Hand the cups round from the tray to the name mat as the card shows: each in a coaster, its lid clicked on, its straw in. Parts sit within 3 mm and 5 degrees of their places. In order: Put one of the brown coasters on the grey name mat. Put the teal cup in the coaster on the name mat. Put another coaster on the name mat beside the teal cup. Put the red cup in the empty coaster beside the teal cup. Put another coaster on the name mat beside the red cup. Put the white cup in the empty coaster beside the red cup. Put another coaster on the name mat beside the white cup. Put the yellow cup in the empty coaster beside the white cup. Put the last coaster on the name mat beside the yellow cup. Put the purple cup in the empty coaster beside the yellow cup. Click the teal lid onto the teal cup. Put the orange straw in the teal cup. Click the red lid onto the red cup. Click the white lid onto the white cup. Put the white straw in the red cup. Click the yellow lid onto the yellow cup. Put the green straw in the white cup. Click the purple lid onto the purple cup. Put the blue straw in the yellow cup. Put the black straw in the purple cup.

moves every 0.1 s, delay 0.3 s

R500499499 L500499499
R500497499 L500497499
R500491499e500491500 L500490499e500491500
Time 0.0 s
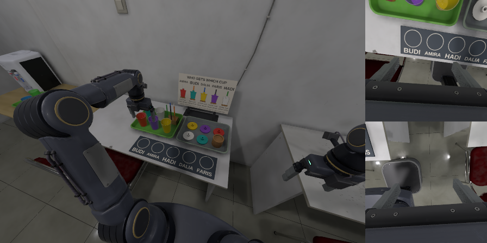C544 R603612286500600500596500473110e577539214 L446616372500600500596500473110e434543295

R499482499e500482500 L500481499e500482500
R500475499e500477500 L499475499e500477500
R500474499e500478500 L499474499e500478500
R500475499e500478500 L500475499e500478500
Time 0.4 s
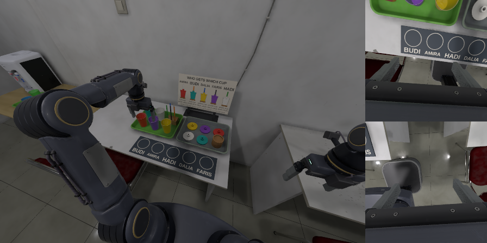C544 R602611286500600500596500473110e576540214 L446616372500600500596500473110e434544295

R499477499e500478500 L500477499e500478500
R500480499e500478501 L500480499e500478501
R500487499e500480501 L500486499e500481501
R500495499
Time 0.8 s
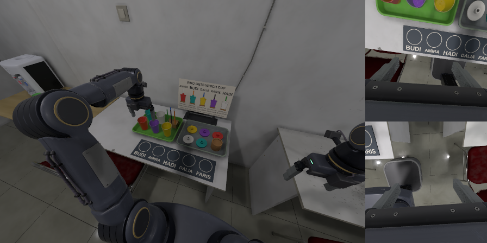C544 R602610286500600500596500473110e576539214 L446615372500600500596500473110e434543295

hold
hold
hold
hold
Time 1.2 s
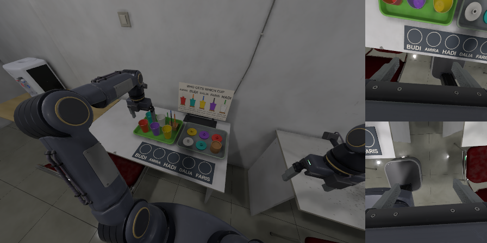C544 R603612287500600500596500473110e577539214 L446617372500600500596500473110e434543296

B501502500
B505509499
B511520497
B518532495
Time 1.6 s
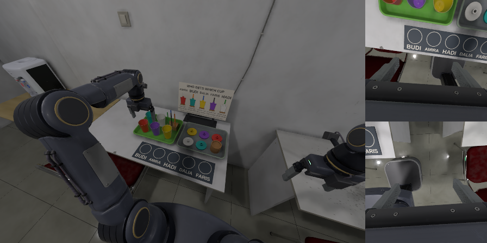C544 R602612287500600500596500473110e576539214 L446616372500600500596500473110e434543296

B524543493
B528550492
B530554492
B532557491
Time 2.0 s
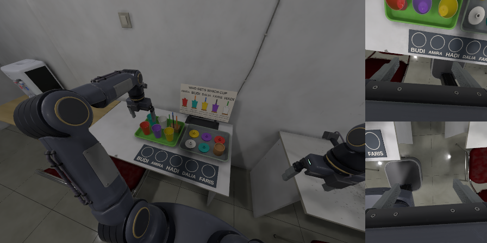C544 R602612287500600500596500473110e576539215 L445616372500600500596500473110e434543296

B531556491
B528550492
B524542494
B518532495
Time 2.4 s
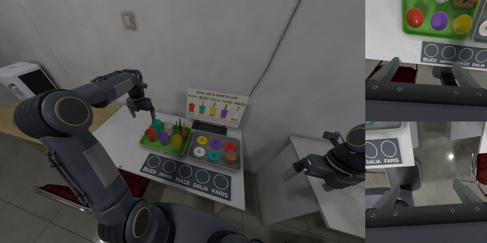C544 R603612286500600500596500473110e579539212 L446617372500600500596500473110e437543293

B512522497
hold
hold
hold
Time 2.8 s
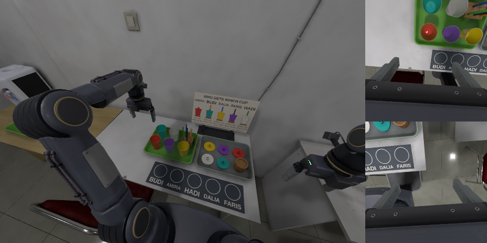C544 R603612286500600500596500473110e577539213 L446617371500600500596500473110e435543294

hold
hold
hold
hold
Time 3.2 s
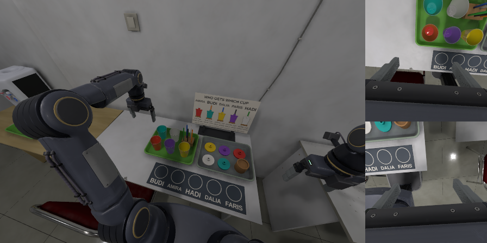C544 R602612286500600500596500473110e576539214 L446616372500600500596500473110e434543296

hold
R498508507500499500476 L502507505500500500480
R497518517500498500500 L505516512
R495529527500496500500 L508527520
R494537532500495500500 L510534524
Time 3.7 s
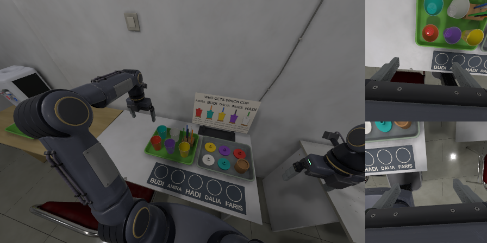C544 R603612287500600500596500473110e577539215 L446617372500600500596500473110e435543297

R493541535501495500500 L511540525
R493543535501495500500 L511541525
R493544535501495500500 L511542526
R494543535501495500500 L510541526
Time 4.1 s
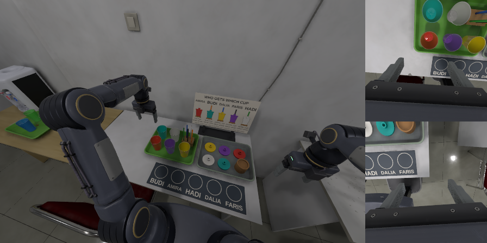C544 R600625299500600499598500479086e582538231 L449629380500600499596500473090e438549308

R494543535501495500500 L510542525
R494544535501495500500 L510541525
R494544535501494500500 L511540525
R494544535501494499500 L510537523
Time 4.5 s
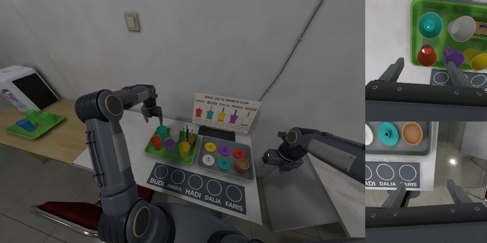C544 R597646315499600499599500487086e588542252 L454649393500600499596500473090e442560322

R494542533501495499500 L508529517
R494541532501495500500 L505521512
R495532526501496500500 L502510505
R497523518 L501502501
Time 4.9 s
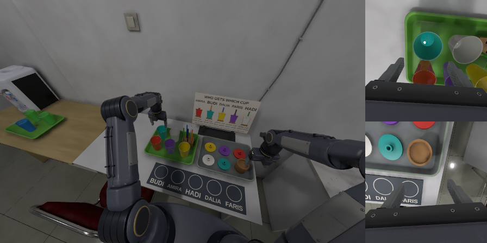C544 R595665330500600499600500495086e591552273 L458665402500600499596500473090e446573333

R498510508501499500500
R500503502
hold
R500499499500500500500
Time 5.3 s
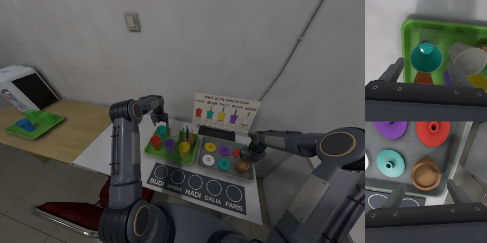C544 R593676338500600500600500499086e591560284 L459668404500600500596500473090e447575334

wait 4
R500498499 L499499498
hold
hold
L500499499
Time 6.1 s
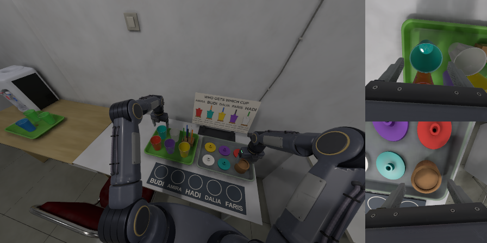C544 R593676338500600500600500499086e591560284 L459668404500600500596500473090e447575334

hold
R500503499
R500510499
R500515499
R500515499
